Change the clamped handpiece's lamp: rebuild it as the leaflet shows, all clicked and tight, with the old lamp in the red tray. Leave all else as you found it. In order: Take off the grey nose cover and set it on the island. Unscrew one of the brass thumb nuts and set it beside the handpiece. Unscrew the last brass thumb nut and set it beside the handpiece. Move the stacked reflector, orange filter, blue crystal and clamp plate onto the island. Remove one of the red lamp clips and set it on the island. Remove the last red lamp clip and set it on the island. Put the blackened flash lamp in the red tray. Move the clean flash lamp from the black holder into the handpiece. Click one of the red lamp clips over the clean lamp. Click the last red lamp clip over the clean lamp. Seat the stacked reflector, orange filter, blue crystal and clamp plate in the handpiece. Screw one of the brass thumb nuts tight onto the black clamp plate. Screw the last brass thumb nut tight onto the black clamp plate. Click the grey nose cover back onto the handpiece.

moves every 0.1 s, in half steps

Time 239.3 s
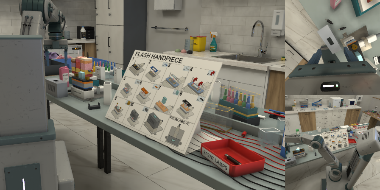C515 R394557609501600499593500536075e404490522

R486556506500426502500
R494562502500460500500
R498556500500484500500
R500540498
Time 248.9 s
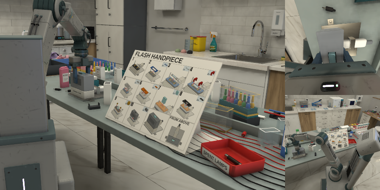C515 R427575601501600500576500565056e417488517

hold
hold
hold
R500498500
R500496500
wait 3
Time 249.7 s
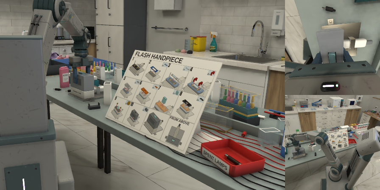C515 R427575601501600500576500565056e417488517

R500496500500500502524
hold
hold
hold
R500490500
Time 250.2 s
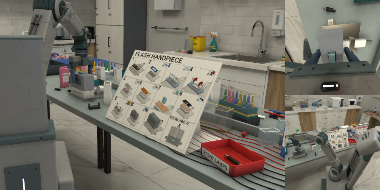C515 R427574601500600500576500565080e417488517

R502466500
R500434498
R498408496
R486398486
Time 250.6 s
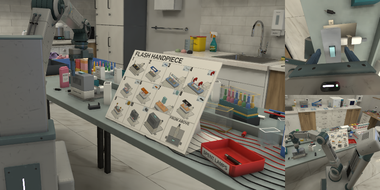C515 R427562600500600500576500565080e416487515

R467400473
R451418457
R442440450
R449460454
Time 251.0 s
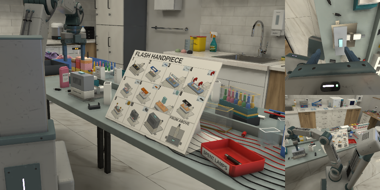C515 R419545593500600500576500565080e413482505

R457470461
R469482475
R486492486
hold
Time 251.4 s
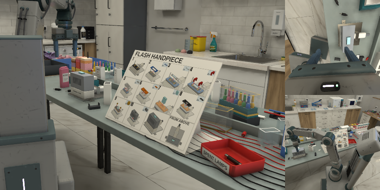C515 R412541587500600500576500565080e410479499

hold
hold
hold
hold
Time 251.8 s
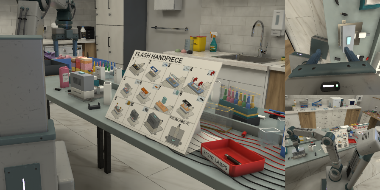C515 R412541587500600500576500565080e410479499

hold
hold
hold
hold
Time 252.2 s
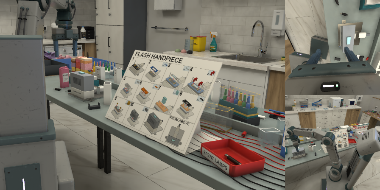C515 R412541587500600500576500565080e410479499

done
